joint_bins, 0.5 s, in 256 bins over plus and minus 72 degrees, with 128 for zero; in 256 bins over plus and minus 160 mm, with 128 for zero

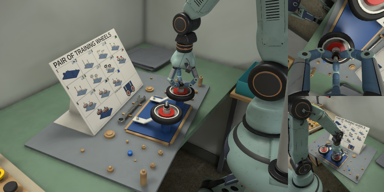R joints 16 -1 138 5 35 -19, 271 -83 135, 0 0 -100, 100 -1 0, 22, tips 0 -20 133, 16 9 132, -17 10 132. Torso joints 240. Base. Camera 35 789 644, 35 -77 -53, -91 -42 0

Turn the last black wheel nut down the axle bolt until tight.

128 128 128 128 128 24 40 128 128 128 128 128 128 128 128 128 128 128 128 128
